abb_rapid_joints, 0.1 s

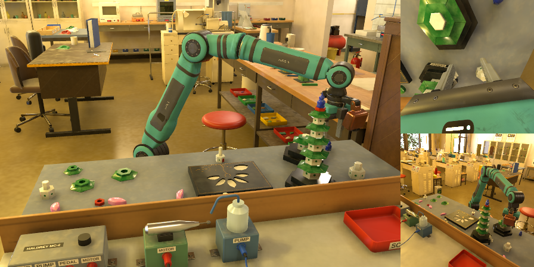R joints -61 22 79 0 79 40, 460 708 127, 0 -1 -100, -35 93 -1, 59. Camera 1660 184 619, -93 3 -37, 4 100 0
MoveAbsJ [-60.7,21.9,79.0,-0.3,79.3,40.0], vmax, fine, tool0;
g_MoveTo 59.3;

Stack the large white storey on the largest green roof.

MoveAbsJ [-59.0,29.8,68.9,-0.3,81.2,54.3], vmax, fine, tool0;
